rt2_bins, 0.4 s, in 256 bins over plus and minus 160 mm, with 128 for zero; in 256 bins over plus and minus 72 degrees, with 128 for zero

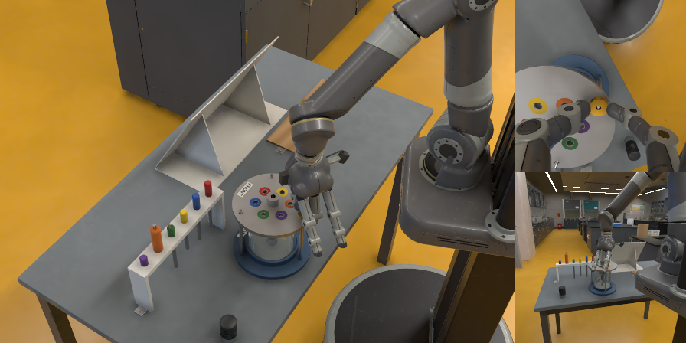R 383 162 207, 0 0 -100, -57 82 0, 20, tips 0 -25 176, 30 126 156, 0 19 177, -30 126 156. Base. Camera 291 1197 1431, 13 -67 -73, -98 -19 0

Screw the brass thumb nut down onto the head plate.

0 130 128 128 128 128 53 246 128 128 128 128 128 128 128 128 128 128 128 128 128 128 128
